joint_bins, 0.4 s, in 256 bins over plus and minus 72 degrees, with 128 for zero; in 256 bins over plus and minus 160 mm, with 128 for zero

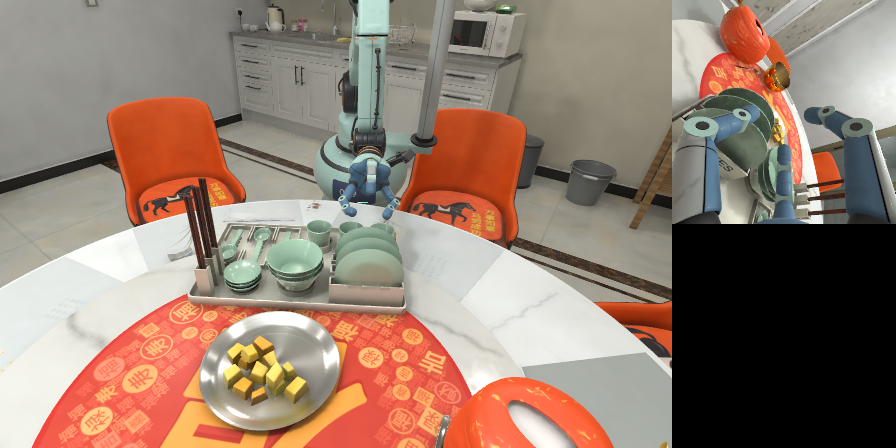R joints -11 23 142 5 -78 57, 506 86 215, 99 11 -12, 16 -85 50, 57, tips 0 -40 147, 30 17 147, -30 18 147. Torso joints 205. Base. Camera 1139 129 569, -83 -14 -54, -18 98 2

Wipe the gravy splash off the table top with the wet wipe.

128 123 127 128 134 127 76 128 132 127 124 125 126 133 125 126 128 128 128 128
